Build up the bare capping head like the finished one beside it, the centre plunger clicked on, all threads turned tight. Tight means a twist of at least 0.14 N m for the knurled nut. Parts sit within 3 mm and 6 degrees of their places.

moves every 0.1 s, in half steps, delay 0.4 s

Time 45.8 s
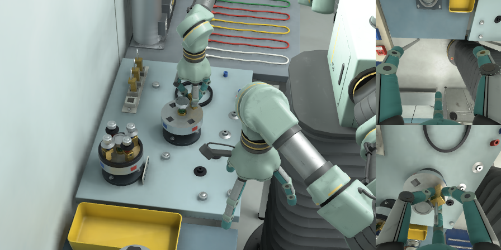C544 R507785574500600500592500461016t500484646i514508646m486508646e532722640 L535731443500600500459500591142t500582647i571459647m429459647e584701403

hold
hold
hold
Rt500504498i494497497m506498497
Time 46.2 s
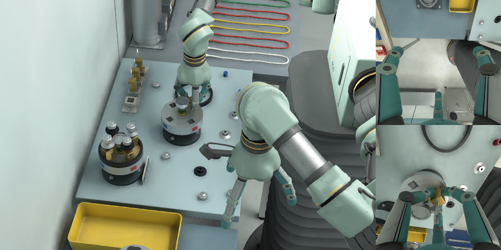C544 R508789574500600500592500461016t500484646i514508646m486508646e532724640 L535731443500600500459500591142t500582647i571459647m429459647e584701403

Rt500501500i499500500m501500500
R501496503t500498500i501501500m499501500
R503490503t500497500i502501500m498501500
R503468503t500496500i503502500m497502500
R501438503t500493500i507504500m494503500
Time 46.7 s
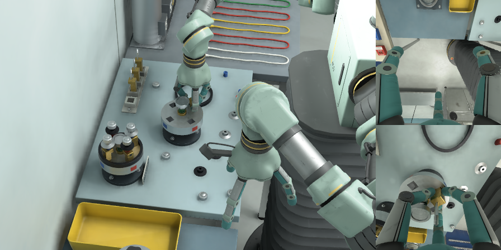C544 R508789574500600500592500461017t500484646i514508647m485508646e532724640 L535731443500600500459500591142t500582647i571459647m429459647e584701403

R499402502i506504500
R496380507500504500500m496502500
R473384525500516500500
R442406548500528500500
